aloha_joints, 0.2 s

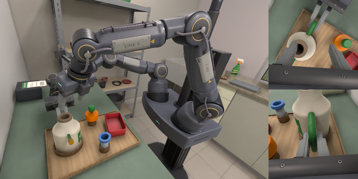R joints 7 77 22 38 26 79 75, 642 14 78, -16 91 -37, 99 17 0, 13. L joints -36 43 -35 69 20 62 126, 604 62 195, 23 -28 -93, -82 -57 -3, 65. Torso joints 507. Base. Camera 587 490 471, -41 -79 -46, -91 40 13
[-0.621, 0.751, -0.616, 1.201, 0.345, 1.080, 2.192, 0.59, 0.120, 1.336, 0.386, 0.661, 0.457, 1.378, 1.310, 0.12, 0.507, 0.000, 0.000, 0.000]

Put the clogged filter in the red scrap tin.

[-0.583, 0.734, -0.619, 1.232, 0.400, 0.992, 2.224, 0.59, 0.118, 1.336, 0.384, 0.660, 0.455, 1.378, 1.312, 0.06, 0.507, 0.000, 0.000, 0.000]
